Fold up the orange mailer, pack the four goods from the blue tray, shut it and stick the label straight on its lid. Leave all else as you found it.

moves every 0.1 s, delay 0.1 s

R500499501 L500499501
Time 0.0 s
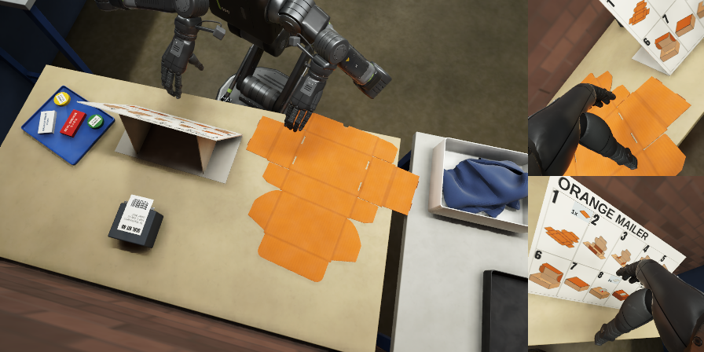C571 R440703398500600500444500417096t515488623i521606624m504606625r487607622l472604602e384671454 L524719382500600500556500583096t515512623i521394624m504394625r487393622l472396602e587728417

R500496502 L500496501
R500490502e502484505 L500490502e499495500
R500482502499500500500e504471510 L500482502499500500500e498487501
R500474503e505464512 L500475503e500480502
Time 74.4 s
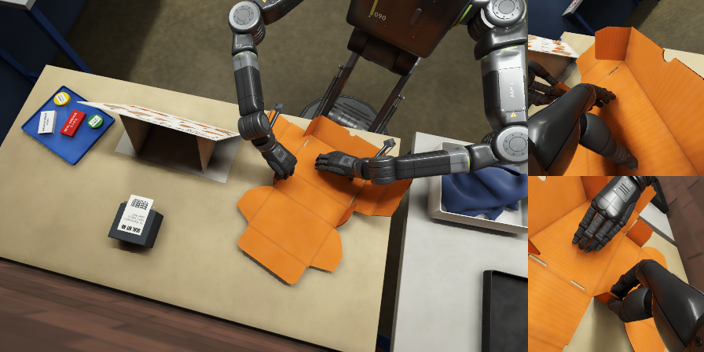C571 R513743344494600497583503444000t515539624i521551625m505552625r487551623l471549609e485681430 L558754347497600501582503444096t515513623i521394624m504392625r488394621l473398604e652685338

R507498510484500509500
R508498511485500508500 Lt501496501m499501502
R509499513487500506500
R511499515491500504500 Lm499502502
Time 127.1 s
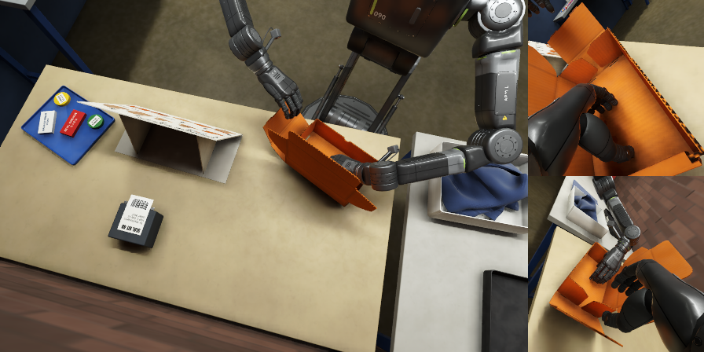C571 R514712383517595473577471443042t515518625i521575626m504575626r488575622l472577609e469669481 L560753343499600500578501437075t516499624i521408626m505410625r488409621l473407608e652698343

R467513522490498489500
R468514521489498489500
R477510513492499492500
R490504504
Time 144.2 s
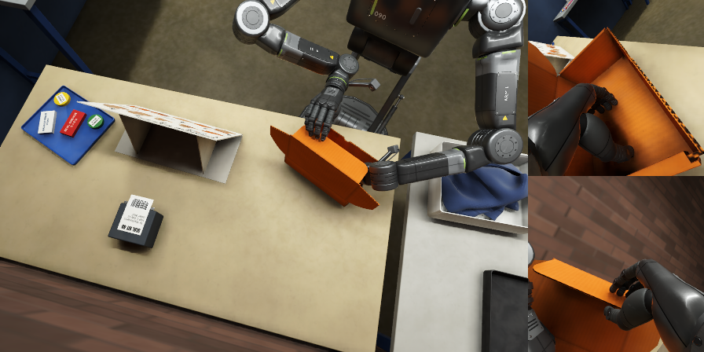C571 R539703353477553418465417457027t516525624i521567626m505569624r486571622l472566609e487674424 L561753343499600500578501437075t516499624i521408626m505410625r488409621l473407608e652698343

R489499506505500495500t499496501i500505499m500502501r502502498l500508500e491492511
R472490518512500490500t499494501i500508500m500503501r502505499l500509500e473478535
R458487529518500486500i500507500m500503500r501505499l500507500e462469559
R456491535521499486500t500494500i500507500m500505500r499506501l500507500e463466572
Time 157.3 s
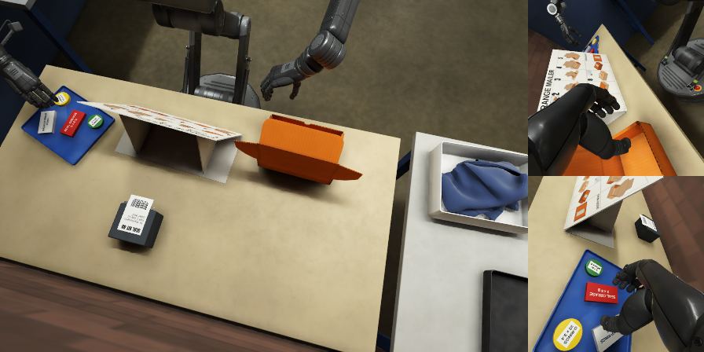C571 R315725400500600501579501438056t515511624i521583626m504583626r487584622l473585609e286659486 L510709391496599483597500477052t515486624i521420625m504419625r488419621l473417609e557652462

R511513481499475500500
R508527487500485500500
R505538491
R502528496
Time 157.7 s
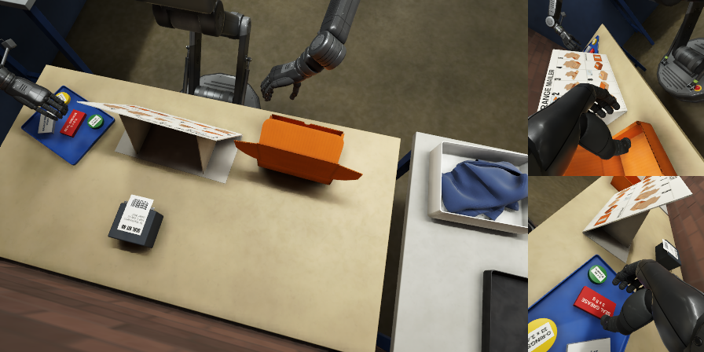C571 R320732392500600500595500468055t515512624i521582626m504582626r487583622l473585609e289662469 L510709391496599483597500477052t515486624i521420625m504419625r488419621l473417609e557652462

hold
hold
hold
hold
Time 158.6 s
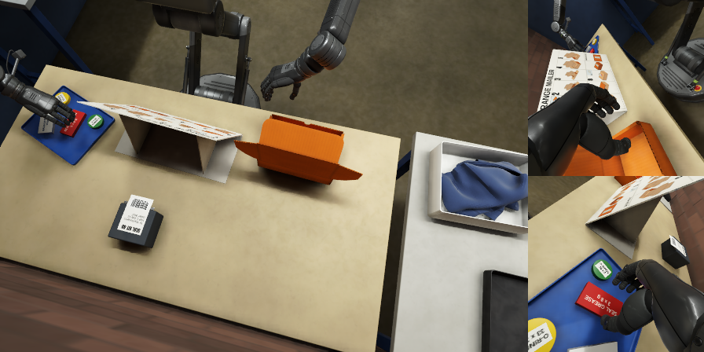C571 R321739391500600500595500468055t515512624i521582626m504582626r487583622l473585609e290665467 L510709391496599484597500477052t515486624i521420625m504419625r488419621l473417609e557652462

R499499500
R499502500
R501516500e502505495
R503531500e504510492
R502533500e505512490
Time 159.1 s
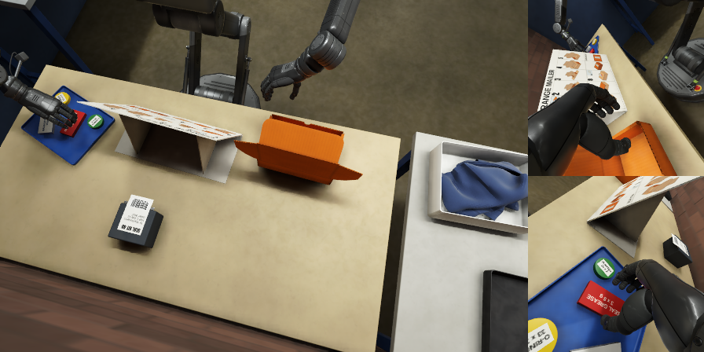C571 R321744391500600500595500467055t515512624i521582626m504582626r487583622l473585609e291666466 L510709391496599483597500477052t515486624i521420625m504419625r488419621l473417609e557652462

R501526500
R500513500
hold
hold
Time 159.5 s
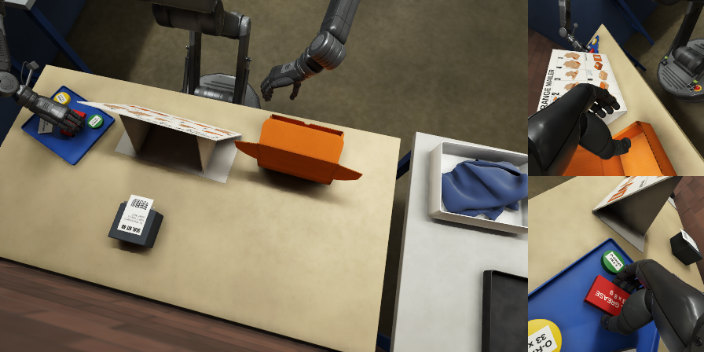C571 R322753391500600500595500468055t515512624i521582625m504582625r487583622l473585609e292670463 L510709391496599484597500477052t515486624i521420625m504419625r488419621l473417609e557652462

Rt500502500i500497500m500497500r500497500l500498500
Rt500508500i500492500m500492500r500492500l500493500
R498501500t500512500i500488500m500488500r500488500l500489500
Rt500511500i500489500m500489500r500489500l500489500
Rt500515498i500495499m500498499r500498499l500497500
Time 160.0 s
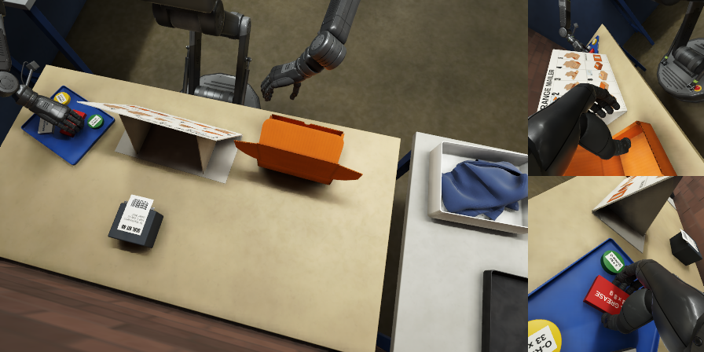C571 R322753390500600500595500468046t516515625i521576626m504576626r487575622l473576609e292670463 L510709391496599483597500477052t515486624i521420625m504419625r488419621l473417609e557652462

Rt502533491i499488497m500496498r501498499
Rt503546483i499481494m500492496r501497499
R499498501t503543484r501494499
R500478501t502543484i500474493m501485496l500497500
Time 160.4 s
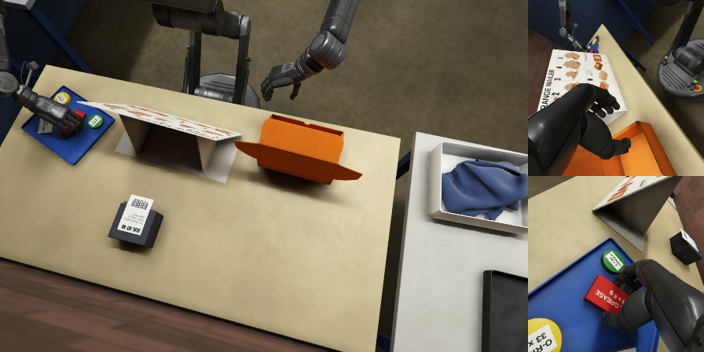C571 R322753391500600500595500468043t516518624i521577625m504577625r487576622l473575610e292670463 L510709391496599483597500477052t515486624i521420625m504419625r488419621l473417609e557652462

R500459500t502541484i500473493m501484496
R500466499
R499486501
hold
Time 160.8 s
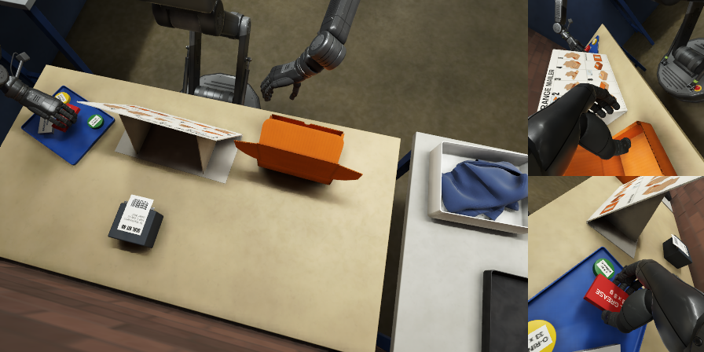C571 R322741391500600500595500467043t517519624i521577625m504577625r488576622l473572610e291665466 L510709391496599483597500477052t515486624i521420625m504419625r488419621l473417609e557652462

hold
R503484509
R508469519e492484524
R516467525500502500500t501542484e491484530
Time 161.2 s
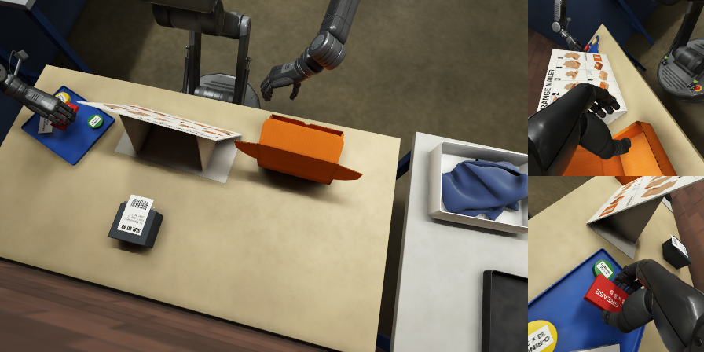C571 R322739392500600500595500468043t517519624i521577625m504577625r488576622l473572610e290664468 L510709391496599484597500477052t515486624i521420625m504419625r488419621l473417609e557652462

R524476527500505500500e493489529
R532484529500507500500e495494527
R536489529500507499500e496496525
R539492530501507499500e497497521
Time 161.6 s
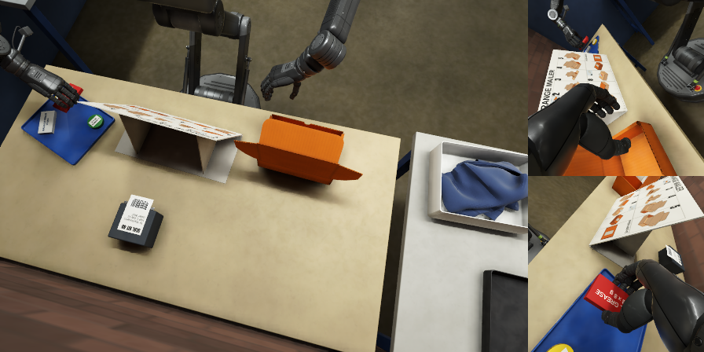C571 R332728404499600500592501462043t517519624i521577625m504576625r488576622l473572610e287659481 L510709391496599483597500477052t515486624i521420625m504419625r488419621l473417609e557652462

R539491530501508499500
R539490530500508499500
R537492528500507499500
R523495518500505500500
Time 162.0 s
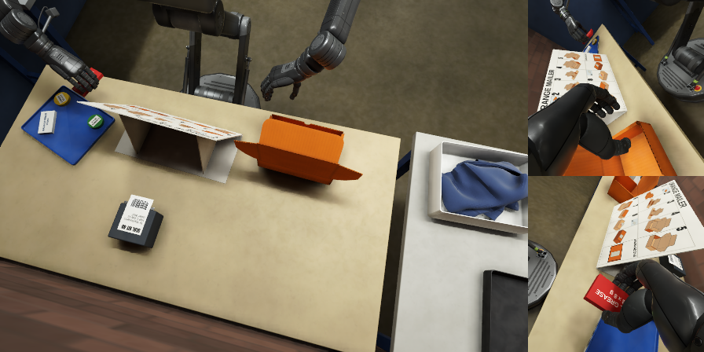C571 R348724417500600500587500452043t517519624i521577625m504576625r488576622l473572610e286658489 L510709391496599483597500477052t515486624i521420625m504419625r488419621l473417609e557652462

R508498506t500542484
hold
hold
hold
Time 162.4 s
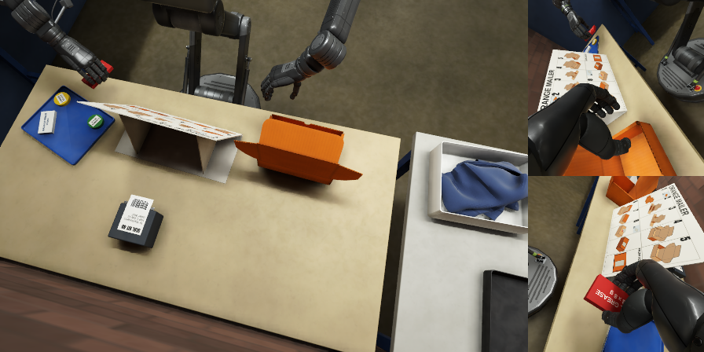C571 R354723421499600500585500448043t516519624i521577625m504577625r488576622l473572610e285658491 L510709391496599483597500477052t515486624i521420625m504419625r488419621l473417609e557652462

hold
hold
R499500499
hold
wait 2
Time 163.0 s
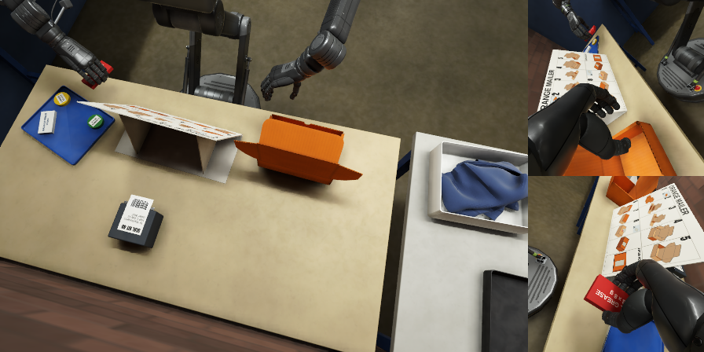C571 R354723421500600500585500448043t516519624i521577625m504577625r488576622l473572610e285658491 L510709391496599483597500477052t515486624i521420625m504419625r488419621l473417609e557652462

B500502500
B499508500
B497518500
B496527500
B495536501
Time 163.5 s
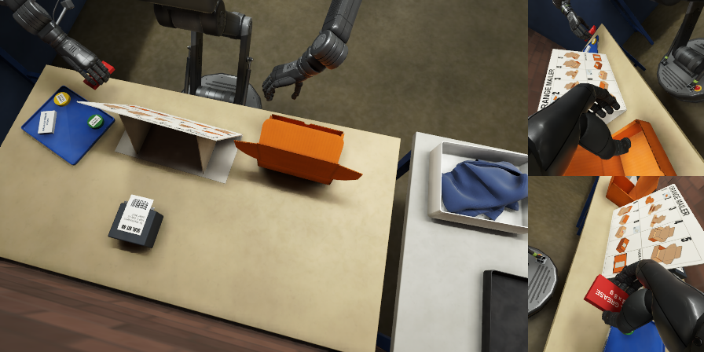C571 R358724421500600500585500448043t516519624i521577625m504577625r488576622l473572610e292658490 L514709391497599483597499477052t515486624i521420625m504419625r488419621l473417609e564652461

B495544501
B494550500
B493555500
B492559501
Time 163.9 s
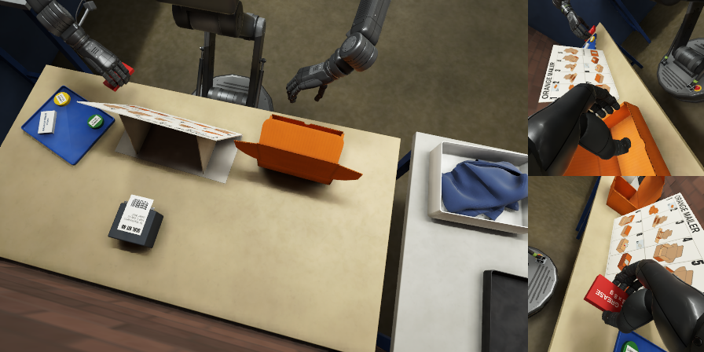C571 R376723419500600500585500448043t516519624i521577625m504577625r488576622l473572610e307658488 L532709389496599483597500477052t515486624i521420625m504419625r488419621l473417609e579652460

B491562501
B491563500
B491564500
B492562501
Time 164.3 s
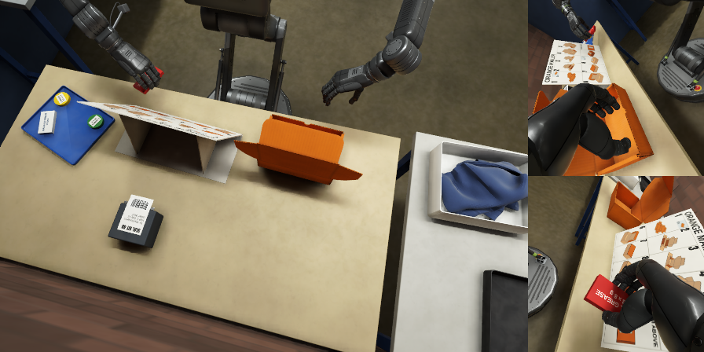C571 R406723416500600500585500448043t516519624i521577625m504577625r488576622l473572610e341658485 L562709387496599483597500477052t515486624i521420625m504419625r488419621l473417609e613652457

B493558501
B493553501
B493548500
B494541500
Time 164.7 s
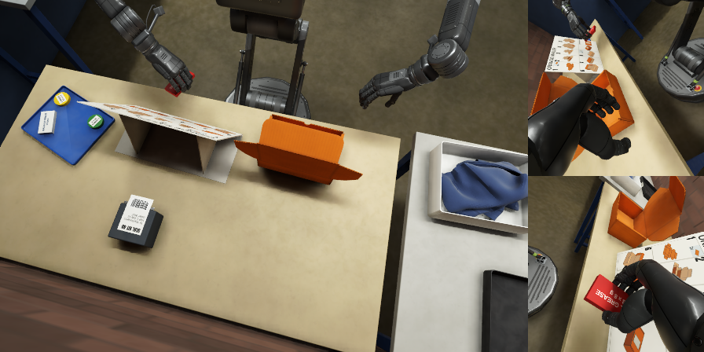C571 R429723414499600500586501448043t516519624i521577625m504577625r488576622l473572610e359658483 L585710384496599484597500478052t515486624i521420625m504419625r488419621l473417609e631652456

B496533500
B497524500
B498516500
hold
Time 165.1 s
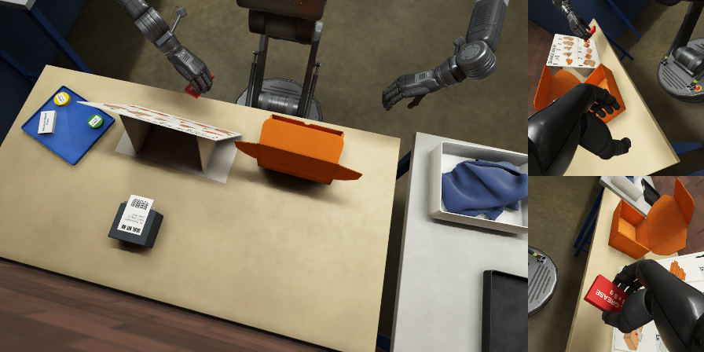C571 R444723412499600500586501448043t516519624i521577625m504577625r488576622l473572610e374658482 L600709383496599483597500478052t515486624i521420625m504419625r488419621l473417609e646652454

hold
hold
R510500492500511500500 B500500500
R524500485500522500500
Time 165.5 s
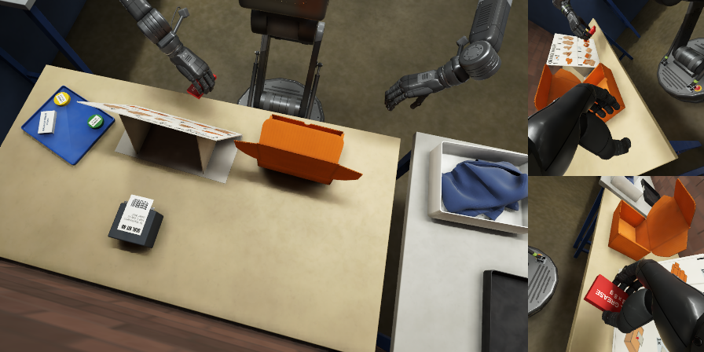C571 R444723412500600500586500448043t516519624i521577625m504577625r488576622l473572610e376658482 L601709383496599483597500478052t515486624i521420625m504419625r488419621l473417609e648652454

R530500482500526500500e504503467 Le500500500
R529500482500526500500e506511463
R528500481500528500500e510514455
R528500480499529500500t500542484i499475494e517511446
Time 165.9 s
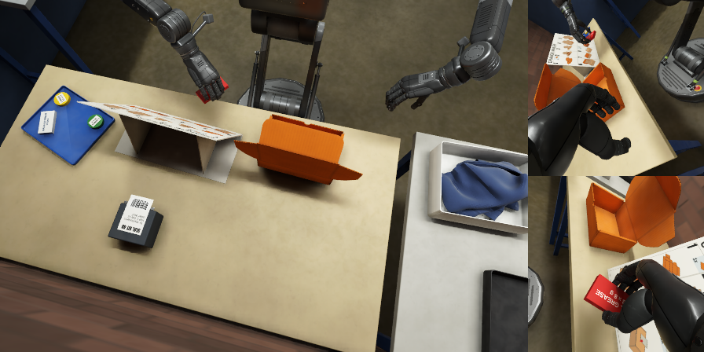C571 R456724406499600501563501422043t516519624i521577625m504577625r488576622l473572610e378660469 L602710383496599483597500478052t515486624i521420625m504419625r488419621l473417609e648652454

R530500480499530499500
R532500479499531499500
R532500479499531500500
R532500480499531500500e547510437
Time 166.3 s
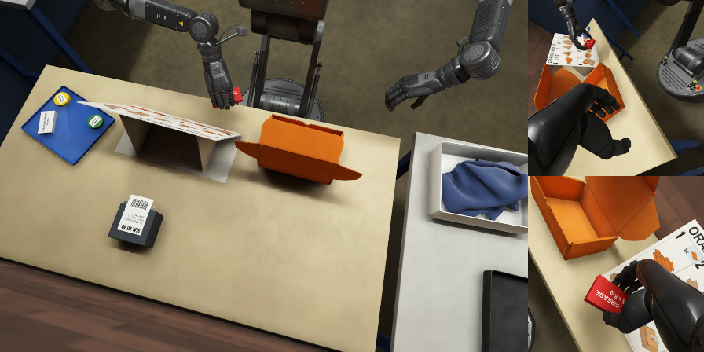C571 R469724397500600500524500403043t514519624i521576625m504577625r488577622l473572610e387665445 L601709383496599483597500478052t515486624i521420625m504419625r488419621l473417609e648652454

R532501480500530500500e552508443
R533501480500527500500e555503450
R538501479500520500500e557501457
R544501478e555503466
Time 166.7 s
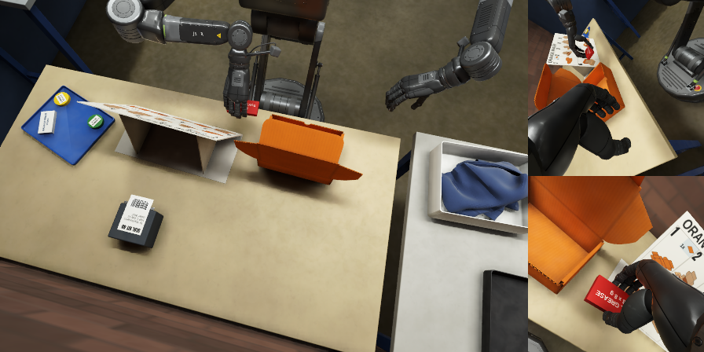C571 R483724389501600500481500402043t514519624i521576625m504577625r488577622l473572610e408668421 L602709383496599483597500478052t515486624i521420625m504419625r488419621l473417609e648652454

R549501477e553504473
R551501477e553504478
R551502478e554504482
R551502478499500500500
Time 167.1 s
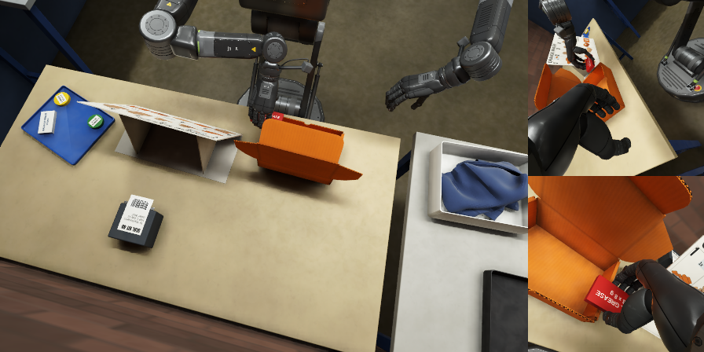C571 R504725379500600500473500404043t514519624i521576625m504577625r488577622l473572610e431669409 L602709383496599483597500478052t515486624i521420625m504419625r488419621l473417609e648652454

R551502477
R552502476
R549503476e552514500
R544505477e550518504
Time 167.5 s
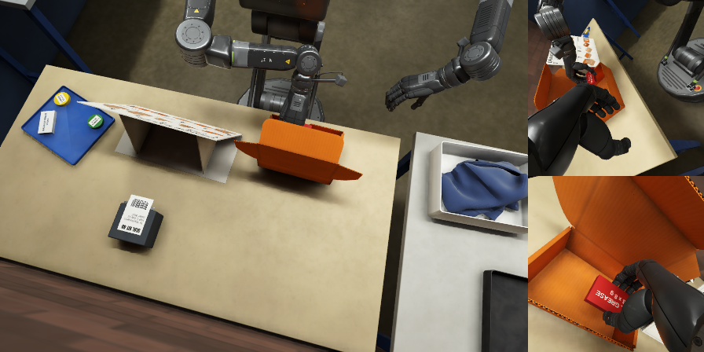C571 R526727369500600500473500404043t514519624i521576625m504577625r488577622l473572610e454672405 L602709383496599484597500478052t515486624i521420625m504419625r488419621l473417609e648652454

R533512475t503542484r500493498
R519523472e533517507
R506535471e522525510
R497544475e515529511
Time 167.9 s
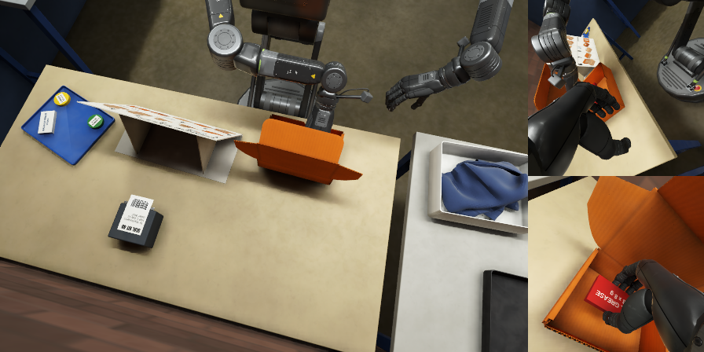C571 R542732359499600500473500404043t514519624i521576625m504577625r487577621l473572610e472678407 L602709383496599483597500478052t515486624i521420625m504419625r488419621l473417609e648652454

R494545483e512530512
R495538492e509526511
R498525498
R498512500
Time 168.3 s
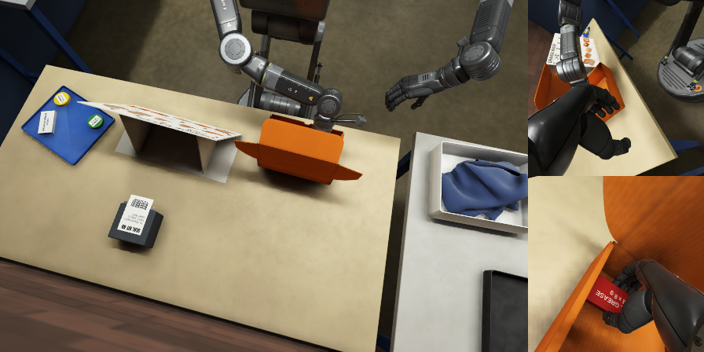C571 R541750351500600500473500404043t514519624i521576625m504577625r487577621l473572610e477690412 L601709383496599484597500478052t515486624i521420625m504419625r488419621l473417609e648652454

hold
hold
hold
Rt502535489i500480496m501488497r500495499
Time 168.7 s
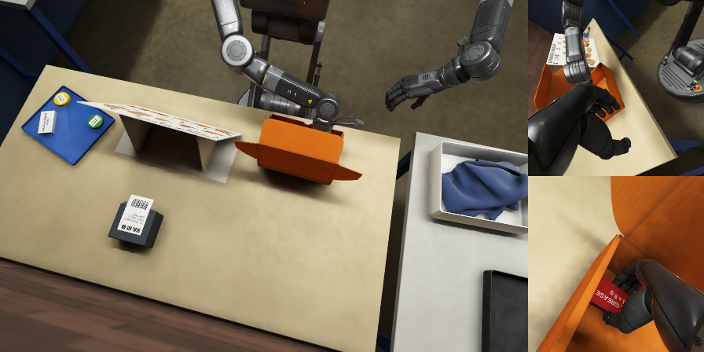C571 R541753351500600499473499404043t515519624i521576625m504577625r487577621l473572610e478692412 L602709383496599483597500478052t515486624i521420625m504419625r488419621l473417609e648652454

Rt500514497i500492499m500495499r500498500
Rt500499500i500501500m500501500r500501500
Rr500501500l500502500
Rt500499500i500502500m500502500r500502500l500503500
Rt500499500i500502500m500503500r500503500l500504500
Rt500496500i500505500m500506500r500505500l500506500
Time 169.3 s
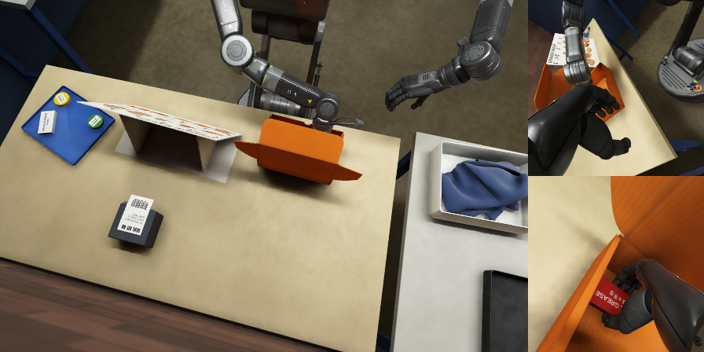C571 R541753351500600499473499404048t515516624i521578626m504578626r487578621l473573610e477692412 L602709383496599483597500478052t515486624i521420625m504419625r488419621l473417609e648652454

Rt500493500i500506500m500508500r500505500l500508500
Ri500503500m500508500r500502500l500507500
Rt500496500i500499500r500499500
Rt500501500i500499500m500500499
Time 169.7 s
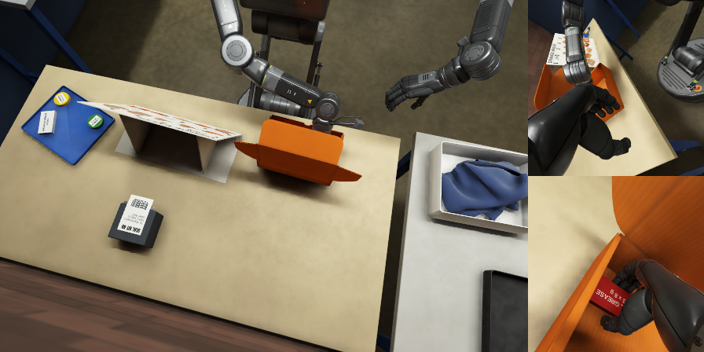C571 R541753351500600499473499404059t515510624i521584626m504585625r487583621l473582610e477692412 L601709383496599483597500478052t515486624i521420625m504419625r488419621l473417609e648652454

Rt500506500i500499500m500499500
Rt501517499i500494500m500496500
Rt502526496i499489499m500493500
Rt502525495i499487498m500492499
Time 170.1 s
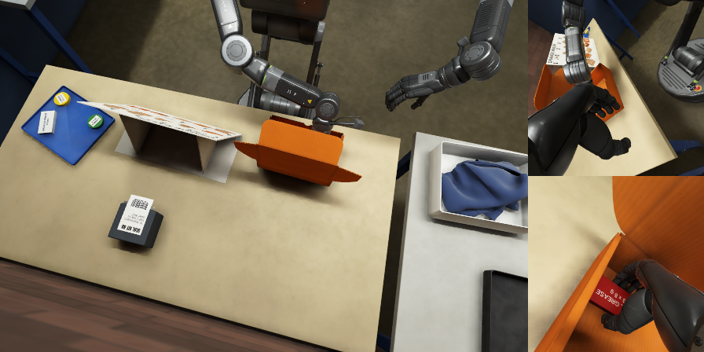C571 R541753351500600500473500404049t515518624i521580626m504583625r487582621l473583610e477692412 L601709383496599483597500478052t515486624i521420625m504419625r488419621l473417609e648652454

R499497500t501515497i500489498m500493499r500494500l499494500
R499482501t500504500i500494500m500496500r500492500l499493500
R500464502t499496500i500498500m500499500r501500500
R502455509i500499500r501500500
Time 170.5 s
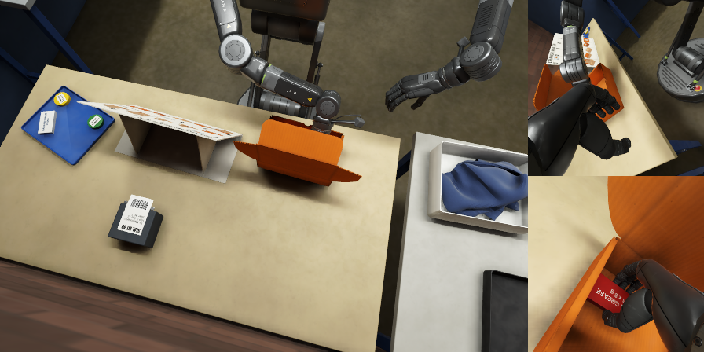C571 R541748351500600499473499404046t516518624i521579625m504580625r487578622l472577610e477691412 L602710383496599484597500478052t515486624i521420625m504419625r488419621l473417609e648652454

R503455518
R497460527501497500500t500501500e485485492
R488467533501494500500e473489492
R470478535500487500500e452496494
